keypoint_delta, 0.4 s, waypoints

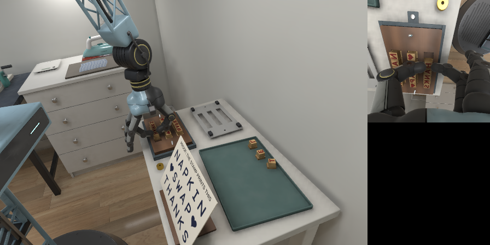R -153 459 618, 4 100 -2, -95 4 -32, 10, tips 0 -18 158, 30 94 176, 0 15 160, -30 95 176. Base. Camera 502, -7 57 82, 99 12 0

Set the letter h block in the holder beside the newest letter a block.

R500500500504500502496501499t500499500i500500500m500501500r500500500 B500500500
